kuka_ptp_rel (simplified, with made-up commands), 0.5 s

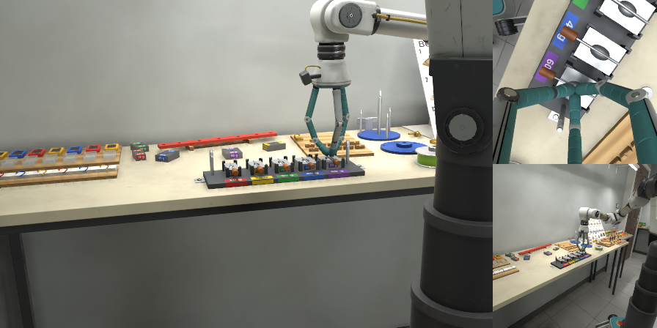R joints 13 58 -31 131 57 -99 92, 392 -308 47, -1 0 -100, 76 -65 -1, 1, tips 0 -7 199, 6 4 200, -6 3 200. Torso joints 419. Base. Camera -183 697 342, 61 -75 -27, -78 -63 -3

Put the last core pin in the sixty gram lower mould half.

PTP_REL {A1 -0.61, A2 -0.74, A3 -1.03, A4 -1.58, A5 -1.67, A6 1.37, A7 -0.83}
GRIP(25.6)
SET_thumb({thumb_x 0.0, thumb_y 18.1, thumb_z -7.6})
SET_index({index_x -21.2, index_y -13.0, index_z -11.4})
SET_middle({middle_x 22.1, middle_y -13.0, middle_z -11.3})
